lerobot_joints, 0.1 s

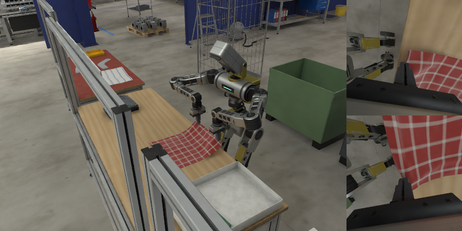R joints 72 49 -90 139 -104 89 6, 255 -144 887, -7 1 -100, 99 -11 -7, 3. L joints 91 38 -108 130 -97 77 -4, 286 112 887, -7 2 -100, 99 -11 -7, 2. Torso joints 415. Base. Camera 1315 1222 1977, -45 -73 -51, -83 55 -6
{"right_j1.pos": 71.8, "right_j2.pos": 48.8, "right_j3.pos": -90.4, "right_j4.pos": 138.6, "right_j5.pos": -104.4, "right_j6.pos": 89.2, "right_j7.pos": 6.4, "right_grip.pos": 2, "left_j1.pos": 90.7, "left_j2.pos": 37.7, "left_j3.pos": -107.6, "left_j4.pos": 129.9, "left_j5.pos": -96.6, "left_j6.pos": 77.2, "left_j7.pos": -3.7, "left_grip.pos": 2, "t1.pos": 415.2, "forward.pos": 0.0, "left.pos": 0.0, "turn_left.pos": 0.0}

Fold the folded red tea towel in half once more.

{"right_j1.pos": 73.8, "right_j2.pos": 48.9, "right_j3.pos": -88.1, "right_j4.pos": 138.7, "right_j5.pos": -99.2, "right_j6.pos": 90.7, "right_j7.pos": 6.1, "right_grip.pos": 4, "left_j1.pos": 92.4, "left_j2.pos": 38.1, "left_j3.pos": -105.5, "left_j4.pos": 130.0, "left_j5.pos": -92.0, "left_j6.pos": 78.8, "left_j7.pos": -4.9, "left_grip.pos": 4, "t1.pos": 415.2, "forward.pos": 0.0, "left.pos": 0.0, "turn_left.pos": 0.0}
